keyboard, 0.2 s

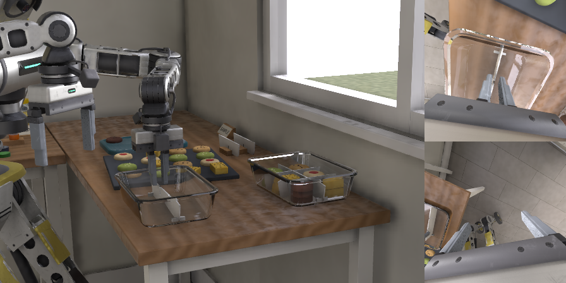R -262 268 1118, 1 100 0, -50 0 -87, 110. L -135 427 1476, 0 100 0, 94 0 35, 15. Base. Camera 1268, -1 22 97, 100 3 0

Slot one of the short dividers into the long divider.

L> d5 r37 w17 z9
